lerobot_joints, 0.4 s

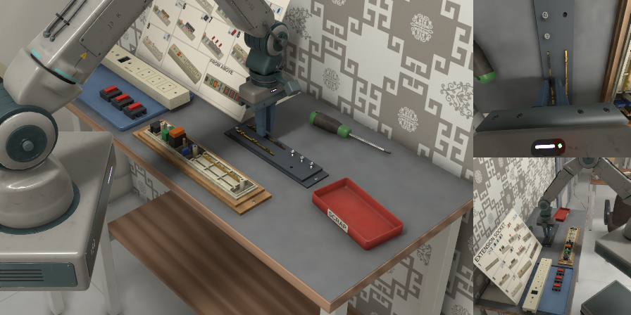R joints -33 45 8 99 -9 37 95, 473 339 39, 0 0 -100, -75 -67 0, 12. Torso joints 581. Base. Camera 434 -976 951, -1 80 -60, 100 1 -1
{"j1.pos": -33.3, "j2.pos": 45.4, "j3.pos": 8.2, "j4.pos": 98.6, "j5.pos": -9.3, "j6.pos": 36.6, "j7.pos": 94.8, "grip.pos": 11, "t1.pos": 580.8, "forward.pos": 0.0, "left.pos": 0.0, "turn_left.pos": 0.0}

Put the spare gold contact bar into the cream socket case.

{"j1.pos": -33.0, "j2.pos": 42.3, "j3.pos": 8.0, "j4.pos": 104.8, "j5.pos": -9.1, "j6.pos": 33.5, "j7.pos": 94.8, "grip.pos": 11, "t1.pos": 580.7, "forward.pos": 0.0, "left.pos": 0.0, "turn_left.pos": 0.0}
